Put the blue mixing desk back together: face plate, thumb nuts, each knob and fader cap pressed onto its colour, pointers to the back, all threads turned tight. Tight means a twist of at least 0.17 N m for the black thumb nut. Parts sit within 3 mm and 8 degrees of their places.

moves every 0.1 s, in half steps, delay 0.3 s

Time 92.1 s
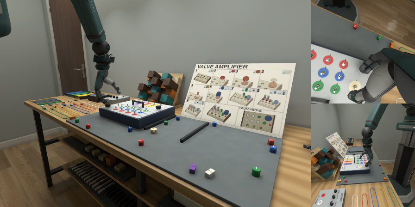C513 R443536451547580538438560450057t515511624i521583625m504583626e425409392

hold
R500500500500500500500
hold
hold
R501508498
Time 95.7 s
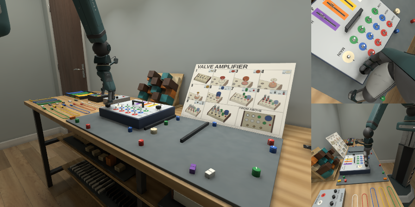C513 R436538453469579553541561432056t515511624i520581626m503582625e426408391

Ri501518498
Rm500511501
R499516495i501518498
R499504497i501518498
R501494498
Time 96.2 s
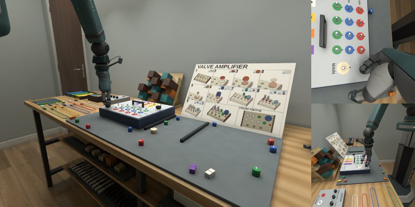C513 R438537454492580560510560421056t515511624i521581625m504582625e426409391

R501494498m500509500
R499496497500494500500i500510499m501504500
R493500496500454500500i500505500m501500500
R489502496500410500500i500501501m501493500
R487504495500390500500i501498501m500491499
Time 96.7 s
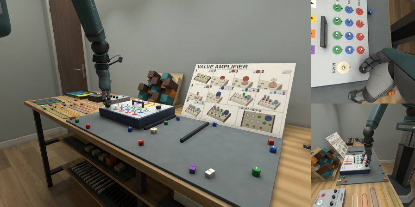C513 R438536454492580560511560421067t515511624i521594624m503592626e426407391

R488502493500386500500i500491501m500492499
R488500488500386500500i500488500
R491500488500386500500i499487500
R493502489502386501500i500485500
R494502487502384501500i500484500
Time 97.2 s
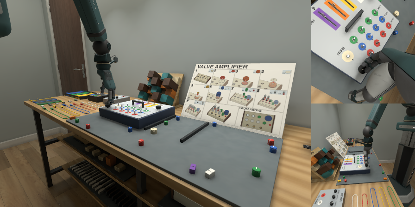C513 R434536452453580537562560449064t515510624i522594625m504585625e427407390

R495500485500384500500i500482500
R496500484500384500500i499480500
R498502483500384500500i499478500
R503502483500382500500i499477500
R506500482497382501500i499475499
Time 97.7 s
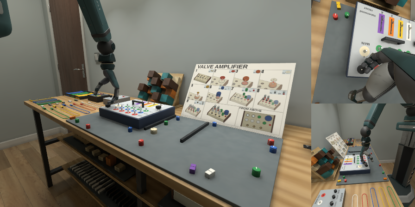C513 R433536446444580477574560530062t515511624i522593625m504583625e429408391

R510500483497382501500i498475498
R516500493500380500500i500503500
R518502501500380500500i500513501
R516502505500380500500i501514502
R515500506500380500500
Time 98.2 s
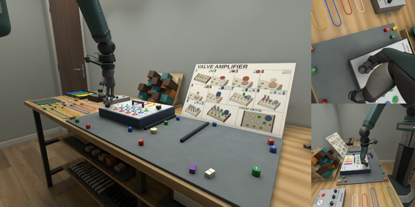C513 R437536441495580440507560580050t515511624i521569624m504583625e429411392

R513500510498380499500i500503500
R511500513498382499500
R506500513500382500500
R504500514500380500500
R500500516500382500500
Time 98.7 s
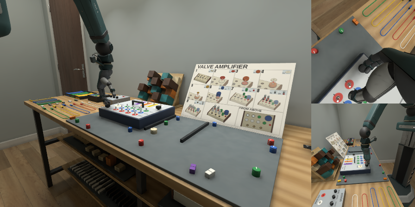C513 R444536444555580475427560533057t515511624i521582626m504583625e426412392

R497502517500382500500
R494502515500382500500
R493500512500392500500
R494500506500432500500
R498500503500476500500
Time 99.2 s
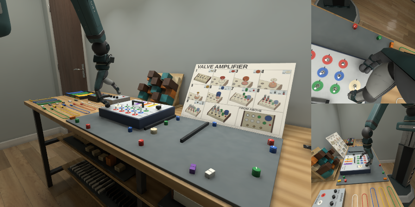C513 R444537450551580533433560457057t515511624i521583625m504583625e425410392

hold
hold
R499508497500500500500
R500516496
R499516497
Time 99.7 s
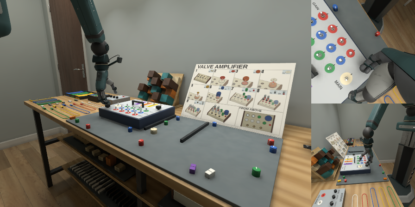C513 R442537452528580553463560429057t515511624i521583625m504583625e425409392

R501514498500508500500
R506514497500548500500i500505501m500504501
R510512492500592500500i501507501m500505501
R509512489500614500500i501508501m500507502
R508512486501618498500i501510501
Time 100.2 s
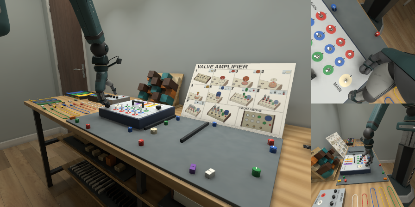C513 R442538451531580551459560431053t515511624i521578625m504579624e425410392

R505512484501620498500i501511500m499508502
R503512483501622498500i501511500m499508502
R498514483500622500500i501512500m499509502
R495514485500620500500i501512500m499509502
R491514488500622500500i501513500m499510502
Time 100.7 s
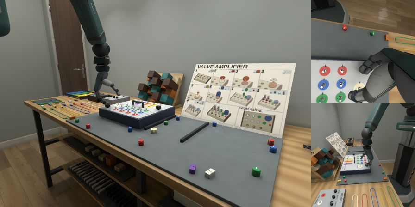C513 R444538446560580505420560492053t515511624i521578625m505580625e425412393

R490514489500622500500i501514500
R488514493500622500500m498511502
R486514496499622502500i501515500
R486516501497622501500i501516499m498511501
R488516505497620501500m498512501
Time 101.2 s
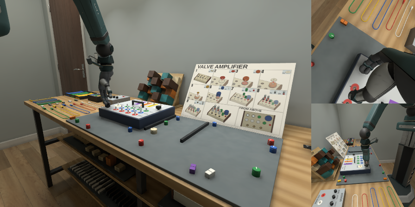C513 R440538441531580449458560568054t515511624i521579625m505581625e427413393

R489516507497620501500i501517499
R490514508497620501500i501518499m497513502
R494514510497620501500i501519499m497514502
R497514512497618501500i501519499
R499516513497618501500i501519499m498514501
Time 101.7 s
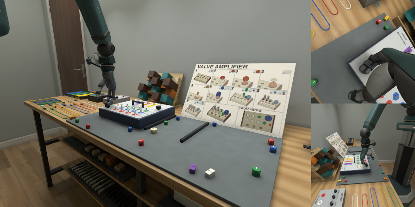C513 R433538442463580454550560563054t515511624i521579625m504580625e429410391

R504516514497618501500i501520499m498515501
R506516513497616501500i502520499
R507516511497616501500i502521499m499516501
R511516509497616501500
R515518506497616501500m499515501
